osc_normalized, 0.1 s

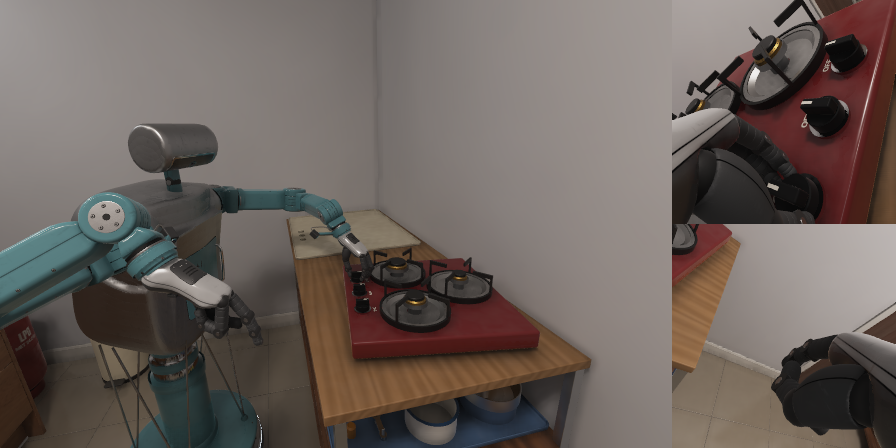R 403 -440 232, 0 0 -100, 99 -17 0, 0, tips 32 78 95, 29 110 121, 5 40 64. L 612 84 80, 0 0 -100, -85 53 0, 29, tips 15 -25 124, 21 -70 125, 4 -68 125. Base. Camera 626 -828 529, -7 95 -29, 100 6 -5

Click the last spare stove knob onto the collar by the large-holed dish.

[0.000, 0.000, 0.000, 0.000, 0.000, 0.000, 1.00, 0.000, 0.000, 0.000, 0.000, 0.000, 0.000, 0.000, 0.000, 0.000, 0.000, 0.001, -0.010, 0.000, 0.000, 0.000, 0.58, -0.023, 0.206, 0.074, 0.005, -0.122, 0.038, -0.004, -0.052, 0.020, 0.000, 0.000, 0.000]
